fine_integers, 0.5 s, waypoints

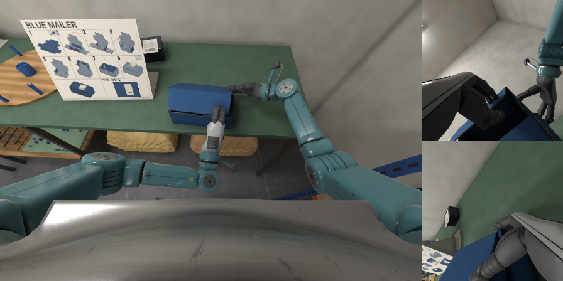R 598 -74 902, 6 100 -7, 71 -9 -70, 96, tips 16 -12 123, 21 106 124, 4 107 125. L 445 -29 932, 96 -12 -24, -24 3 -97, 26, tips 16 -26 124, 21 -67 125, 5 -67 124. Base. Head 0 63. Camera 123 0 1367, 45 0 -89, 0 -100 0
59801,-7401,90176,-15675,-6014,-6420,9600,1570,-1247,12297,2143,10556,12425,412,10662,12524,44524,-2930,93212,-13161,14919,-11648,2644,1563,-2591,12382,2126,-6729,12468,481,-6742,12408,0,0,0,6,11002

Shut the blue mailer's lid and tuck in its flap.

59804,-7390,90175,-15654,-5831,-6465,9600,1473,-1180,12338,2131,10525,12441,401,10592,12484,45918,-3012,91237,-14935,17400,-9771,4794,1552,-1741,12473,2128,-7577,12534,345,-8225,12450,13,43,0,0,10986
